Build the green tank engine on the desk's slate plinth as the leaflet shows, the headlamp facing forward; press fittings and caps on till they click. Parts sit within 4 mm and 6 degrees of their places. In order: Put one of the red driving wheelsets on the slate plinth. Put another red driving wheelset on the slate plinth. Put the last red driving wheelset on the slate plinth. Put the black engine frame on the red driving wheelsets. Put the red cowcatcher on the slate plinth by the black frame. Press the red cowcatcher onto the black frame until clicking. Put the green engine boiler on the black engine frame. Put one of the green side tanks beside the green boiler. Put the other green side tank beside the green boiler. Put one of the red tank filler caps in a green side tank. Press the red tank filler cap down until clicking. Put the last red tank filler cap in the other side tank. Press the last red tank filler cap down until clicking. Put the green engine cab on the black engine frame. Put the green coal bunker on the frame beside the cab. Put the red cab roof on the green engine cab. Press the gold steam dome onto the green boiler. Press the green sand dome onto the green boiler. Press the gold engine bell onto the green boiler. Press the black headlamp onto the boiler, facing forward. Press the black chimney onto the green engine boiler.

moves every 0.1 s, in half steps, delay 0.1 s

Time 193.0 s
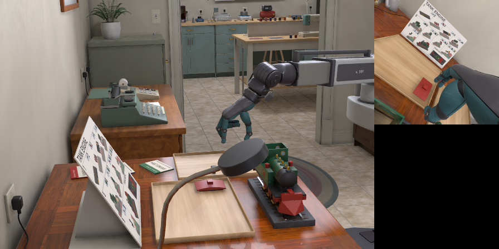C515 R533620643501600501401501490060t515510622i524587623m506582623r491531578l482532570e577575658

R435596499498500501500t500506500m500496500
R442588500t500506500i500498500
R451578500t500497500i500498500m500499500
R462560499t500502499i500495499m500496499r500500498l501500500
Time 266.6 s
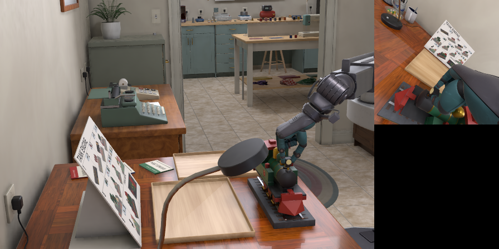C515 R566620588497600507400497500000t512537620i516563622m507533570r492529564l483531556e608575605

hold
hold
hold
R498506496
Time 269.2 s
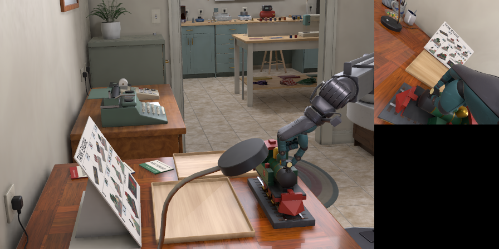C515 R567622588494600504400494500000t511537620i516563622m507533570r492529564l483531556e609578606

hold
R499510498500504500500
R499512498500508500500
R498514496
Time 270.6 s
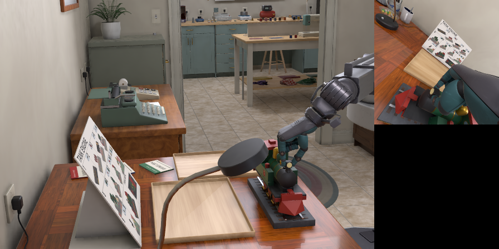C515 R567623587493600505400493505000t511537620i516563622m507533570r492529564l483531556e609578605

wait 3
R499504498t506522490i504477492
Rt502508497i501492498
Rt500499500i500501500r500500499l500500499
Rr500500501l501500500
Rt500499500r500500501l500500501
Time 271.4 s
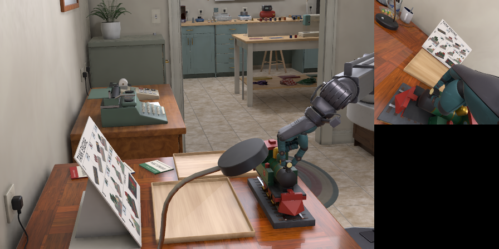C515 R567622588493600505400493505000t511536620i516563622m507533570r492529564l483531556e609578605

R499502498i500501500r500500501l500500501
R499486498t501498500i500502500r500500499
R499466498r500500499
R498458496t500499500
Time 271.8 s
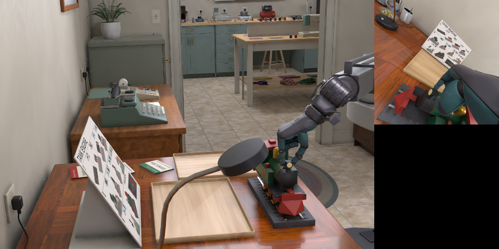C515 R567620588494600505400493505001t511533621i516566622m507533570r492529565l483531557e609577605

R498462496t501497500i500502500m500500503r500500503l500500502
R498480496t502495501m500501510l500500508
Rt503495501i499502500m500501507r499502509l500499508
R499504498m499502510l500500506
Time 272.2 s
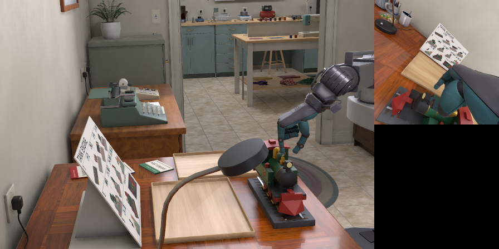C515 R567613588494600505400493505006t513529621i516568622m507533576r492529568l482531561e609570605

Ri499499501m499502507r499501505
Rm500501502r500501503l500501502
Rt500496501i500504500m500501503r500501502l500501502
Rt500485503i500517500m499511520r500501502l500501504
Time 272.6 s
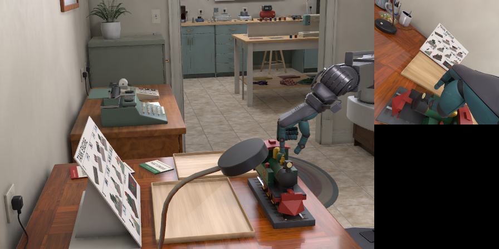C515 R567613588494600505400493505009t514527622i515568623m506535582r491531575l482531565e609570605

Rt500473502i506528498m497538538
Rt501472500i508527497m498561536r500500502
Rt501476498i508520496m500552520l500501502
Rm503536504l500501502
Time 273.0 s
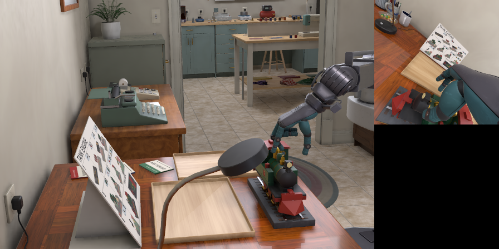C515 R567613588494600505400493505074t515500624i521597621m503580623r491531577l482532569e609570605

Rm502516499
hold
R498504501t500501499i500498500m501499499
R493502517499502498500t500505500i500495502m500494500
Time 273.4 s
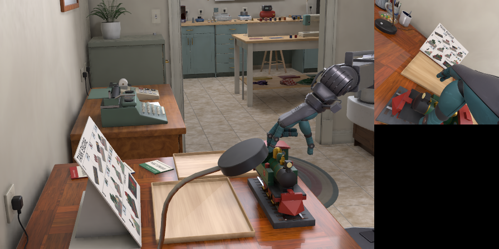C515 R567613588494600505400493505093t515490622i524604619m506604623r491531578l482532570e609570605

R488500539499504498500t500509500i500492502m500491500
R482498567499508498500t500510500i500492502m500490500
R477496588499510498500t500511500i500492502m500489500
R475496597499512498500t500511500i500493502m500489500
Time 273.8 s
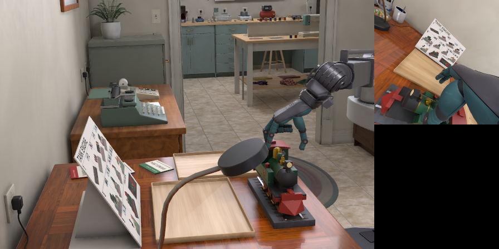C515 R565612596495600504400494508082t515498622i524596621m506595623r491531578l482532570e608569612

R474496600499512498500t500511500i500492501m500489500
R474496600499512498500t500509500i500491501m500489500
R474496600501512497500t499507500i500490500m500495500
R472500601501512497500t499505500i500490500m500495500
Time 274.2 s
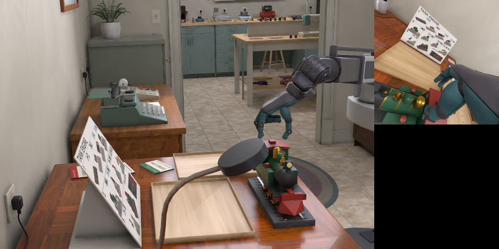C515 R559610621497600503402496517055t516512622i524584623m506580623r491531578l482532570e604567631

R472504601499512498500t500505500i500498500m500497500
R474512600499512498500t500504500i500498500
R475522597501512497500t500500499i500498500
R476540590502512499500t500501500
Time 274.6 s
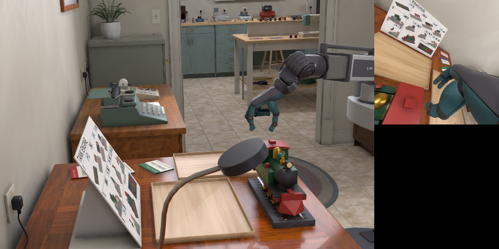C515 R555610640498600502403498525045t515518622i524579623m506577623r491531578l482532570e600567649

R479560582500510500500t500501500
R479574575500510500500t500506499i500496500m500495499r500500499l501500500
R482578572499510498500t500499500i500499500m500499500r500500499l500500501
R481578570499508498500t500502500i500499500m500499500
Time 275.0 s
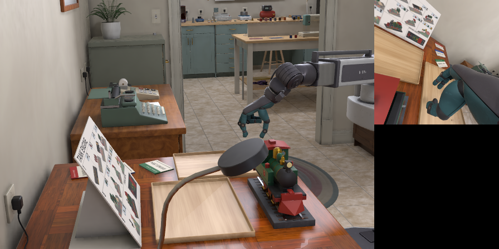C515 R550621659499600501405499532041t515519622i524576623m506575623r491531578l482532570e597575664

R482578567500508500500t500498500i500502500m500502500r499500500l500500501
R485572559500508500500i500501500r499500500
R487562551500506500500t500499500r500500499
R488546539500504500500r501500500
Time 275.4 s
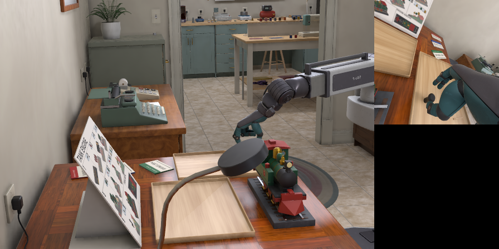C515 R547637674500600500407500538041t515519622i524576623m506575623r491531578l481532570e594588676

R491534527502504499500
R496520513
hold
R499502498500500500500
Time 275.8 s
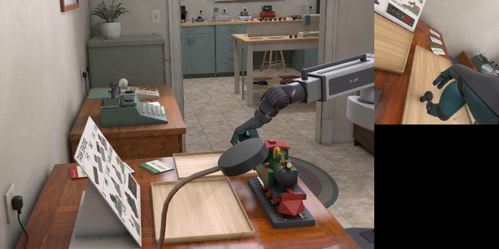C515 R546644680501600500408500540042t515519622i524576623m506576623r492531578l482532570e593594681

hold
R498506496
R499514498
R499524498
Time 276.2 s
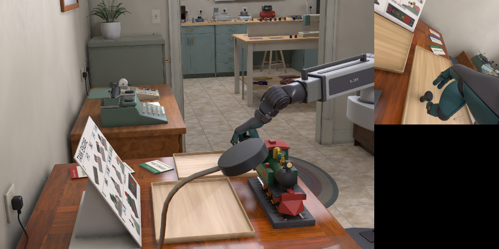C515 R546644680501600500408500540042t515519622i524576623m506576623r492532579l482532570e593594681

R499530498
R499530498
R499524498
R496516497
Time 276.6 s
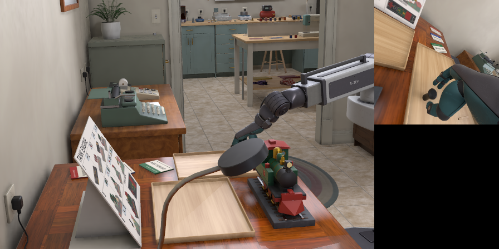C515 R546650680501600500408500540042t515519622i524576623m506576623r492532579l482532570e593598681

R498510496
R499506498
hold
hold
Rt500502500i500497500m500499500
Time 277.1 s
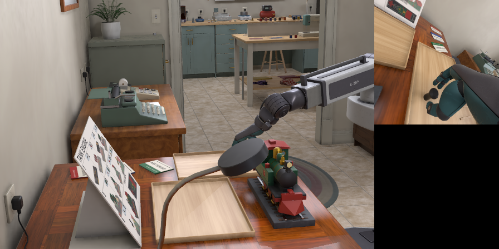C515 R546651680500600500408500540042t515519622i524576623m506576623r492532579l482532570e593599681

Rt500505500i500493500m500495500
Rt500508500i500490500m500492500
Rt500510500i500489499m500490500
Rt500511500i500493499m500489500
Ri500495499m500495500
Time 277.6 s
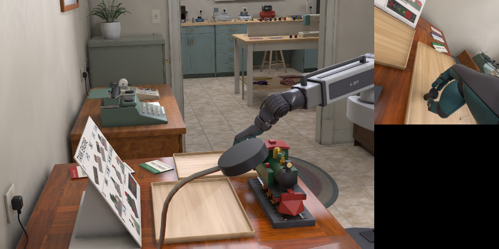C515 R546651680500600500408500540025t515526622i524566623m506568623r492532579l482532570e593599681

Rt500500499i499500500m501500500
Rt501508497i499496499m500497498r500499498l501500499
Rt502516494i499492498m500492496r500499496l501499496
Rt503521492i499489497m499489495l502499496
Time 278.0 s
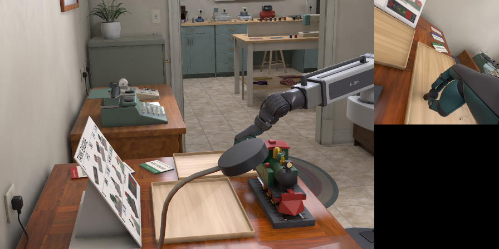C515 R546651680501600500408500540022t515528622i524565623m507565623r492531578l482532570e593599681

R499502498m499490496r500499496l502499496
R499490498t502520493r500499496l502500496
R499476498r500499496l501499496
R498472496r500499496l501499496
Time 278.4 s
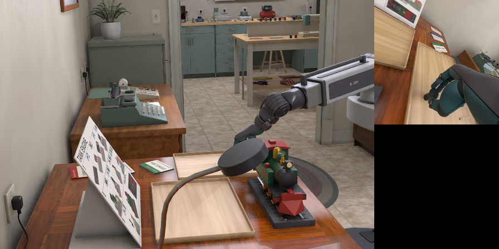C515 R546650680501600500408500540019t515530621i524564623m506564622r492530574l484531565e593598681

R498474496r500499496l500499496
R499486498r500499496
Rr500499496
Rr500499496l500501498
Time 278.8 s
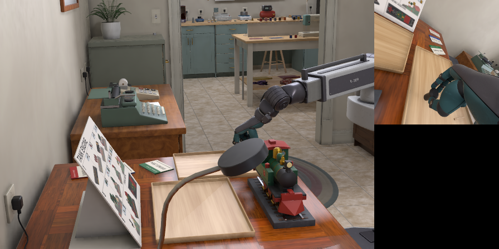C515 R546644680500600500408500540019t515530621i524564622m506564622r492529569l484530560e593594681

hold
R498500496
R501486484500498500500r500500497l500501499
R506468468500494500500
R511446450500492500500
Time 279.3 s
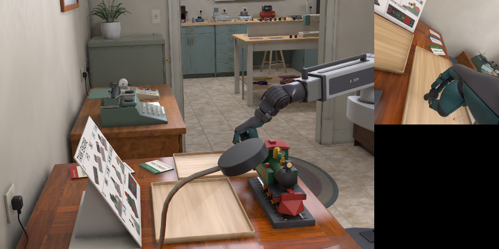C515 R546644680500600500408500540019t515530621i524564622m506564622r492528566l483531557e593592680

R513428436500490500500
R513420428500488500500r499501498
R515418428500486500500
R515418428500486500500
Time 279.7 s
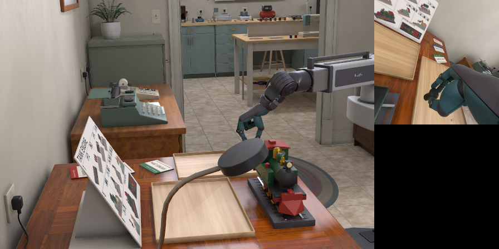C515 R549628667500600500406500533019t515530621i524564622m506564622r492528564l483531556e595580671

R514420426500488500500
R515422423500488500500
R516426420499486498500
R520446410499484498500
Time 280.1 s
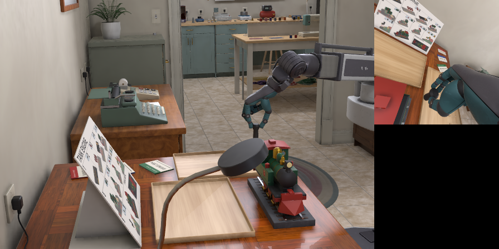C515 R552610652499600501403499524019t515530621i524564622m506564622r492529564l483531556e598566660

R522470397500482500500
R523490390500482500500
R523500390500482500500
R524506387497480499500
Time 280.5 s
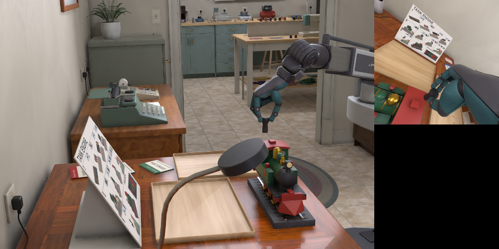C515 R556601634500600501401499513019t515530621i524564622m506564622r492529564l483531556e601558644

R524510387497480499500
R523514390500482500500
R522518397500482500500
R519528417497484499500
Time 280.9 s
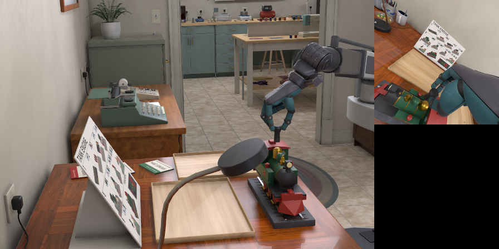C515 R563602607500600501400500498019t515530621i524564622m506564622r492529564l483531556e604559626

R513538440497490499500
R505544466498494501500
R501540484
R500528496i498489497
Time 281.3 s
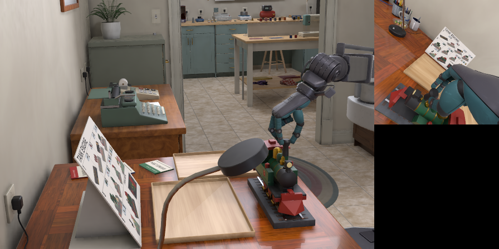C515 R566609594499600500401500490019t515530621i524564622m506564622r492529564l483531556e606565617

hold
hold
hold
R496506497501500497500
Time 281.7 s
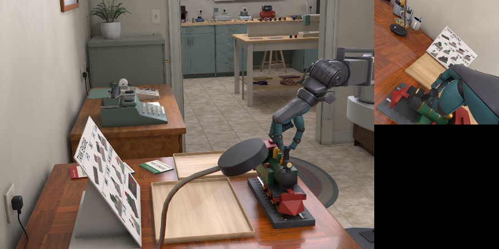C515 R566612594499600500401499489019t515530621i524564622m506564622r492529564l483531556e606567617

R496510497
R498512496
R499512498
R499510498
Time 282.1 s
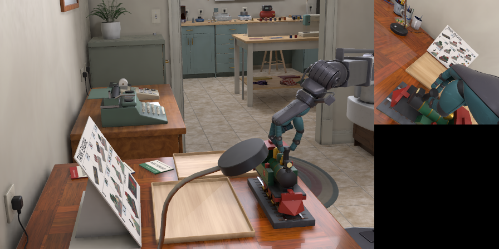C515 R566613594500600500401500489019t515530621i524564622m506564622r492529564l483531556e605568616

R499510498
R499512498
R498512496502500499500
hold
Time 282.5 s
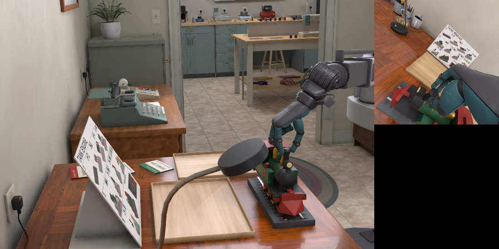C515 R566614594500600500401500489019t515530621i524564622m506564622r492529564l483531556e606569617

hold
R499504498
hold
R499506498t502523491i497487496m500489495
R499508498t503530487i497483495m500485494
R499510498t504531486i497482495
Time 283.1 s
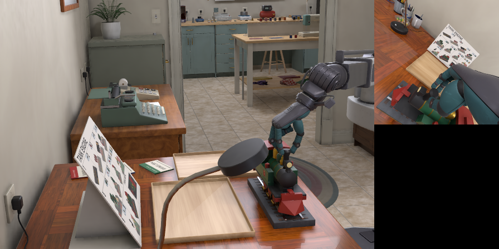C515 R566615594501600501401501489019t515530621i524564622m506564622r492529564l483531556e605570616

R498512496m499484493
R498514496i497482494
R499514498
R499518498
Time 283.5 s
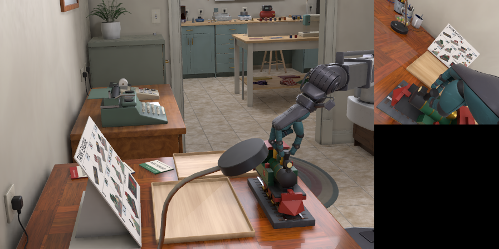C515 R566616594500600501401500489018t514530621i524563623m505563622r492529564l483531556e605571616

R498520496
R498522496
hold
Rt505531485i497483495
hold
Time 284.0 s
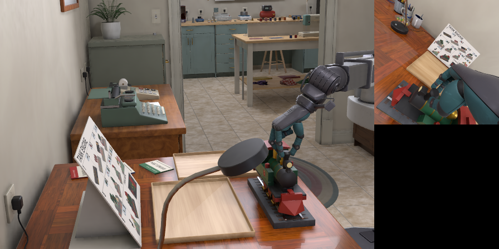C515 R566617594500600501401500489018t514531621i524563623m505563622r492529564l483531556e605572616

hold
R499514498
R499508498
R499504498
R499500498
R499500498
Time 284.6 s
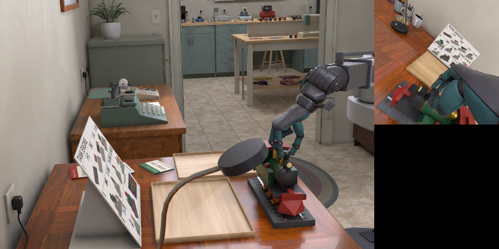C515 R566616594501600501401501489018t514530621i524564623m505563622r492529564l483531556e605571616

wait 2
R499502498t502517494i499491498m500492497
R499504498t500499500i500499500m500499500r500500501
Ri500501500m500501500r500500501
Rr500500499
Rt500500499i500501500m500501500r500500499
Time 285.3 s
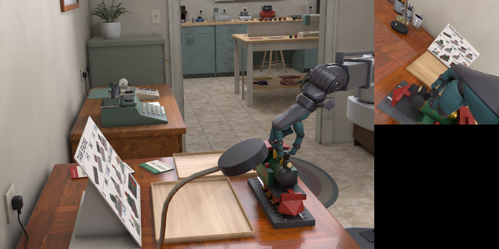C515 R566616594500600501401501489021t514529622i524565623m505564623r492529564l483531556e606571616

R498502496t500499500i500501500m500501500r499500500
R499482498t500495500i499505500m500505500r500500501l500500501
R499460498t501492500i499508499m501509499r500500505l500499505
R499432498t501491500i500511500m501511500r500502509l500500509
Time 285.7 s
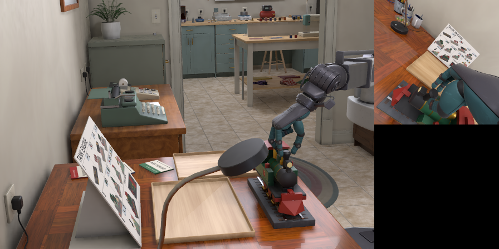C515 R566614594501600501401501489025t514527621i524567623m505567623r492528565l483531556e605569616

R498412496t500490500i500511500m501511500l500501510
R498410496t500490500i500511500m501511500r500501505l500501505
R497420499t500489500i500511500m501511500r500501503l500501504
R497440499t500490500i500510499m500510500r500501503
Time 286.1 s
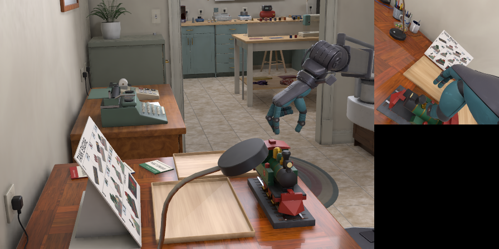C515 R566597594501600501401501489051t515515621i523581623m506581623r492530574l482532566e605554616

R498460496i500506499m500506500
R498482496l500501502
Rr500500501l500501502
hold
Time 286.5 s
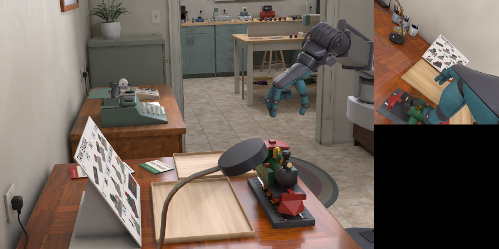C515 R566586594501600501401501489070t515505621i523590622m506590623r492531577l482532568e605545615

R498504496
Rl500500501
hold
hold
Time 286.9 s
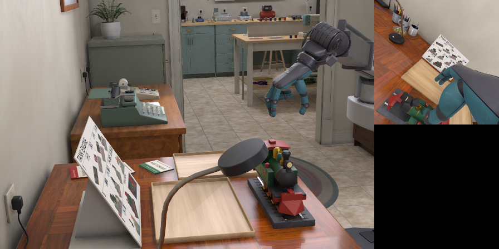C515 R566586594501600501401501489070t515505621i523590622m506590623r492531578l482533570e605545615

Rl500500501
hold
hold
hold
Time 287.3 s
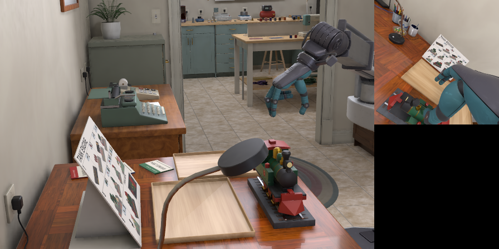C515 R566586594501600501401501489070t515505621i523590622m506590623r492531578l482533570e605545615

done
